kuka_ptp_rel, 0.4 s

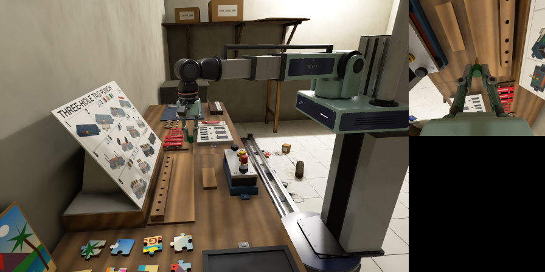R joints -19 92 96 96 0 -92 -61, 668 212 133, 0 0 -100, 99 -17 0, 19. Torso joints 687. Base. Camera 647 980 443, -3 -93 -37, -100 5 -3

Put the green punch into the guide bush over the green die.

PTP_REL {A1 -6.35, A2 2.55, A3 -42.0, A4 -42.0, A5 -0.10, A6 -2.40, A7 6.81}
GRIP(9.9)
